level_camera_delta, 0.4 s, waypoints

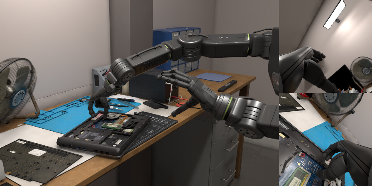R -152 400 1068, 2 100 -1, -92 2 38, 33, tips 13 17 105, 20 62 105, 5 62 105, -8 34 54, -18 33 50. L 73 213 711, -87 34 35, 32 94 -12, 81, tips 13 10 103, 18 -89 104, 3 -90 105, -11 -90 102, -24 -88 86. Camera 450, 0 28 96, 100 0 0

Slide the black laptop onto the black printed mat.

R495517505500499501501t500500500i500500500m500501500r500500500l500500500 L500500500500500500500t500500500
